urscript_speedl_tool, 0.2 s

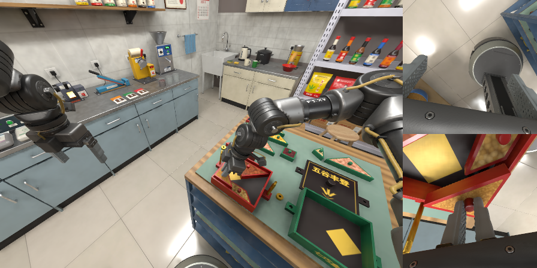R 95 478 309, -27 96 2, -8 0 -100, 12. L -364 329 260, 0 100 0, 100 0 0, 110. Base. Camera 572, 0 66 75, 100 0 0

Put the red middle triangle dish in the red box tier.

speedl(in_tool([0.008, -0.001, 0.050, 0.00, 0.00, 0.00]), a=5) # right
rq_move(255) # right
speedl(in_tool([0.000, 0.000, 0.000, 0.00, 0.00, 0.00]), a=5) # left
rq_move(0) # left
set_base([0.000, 0.000, 0.00])
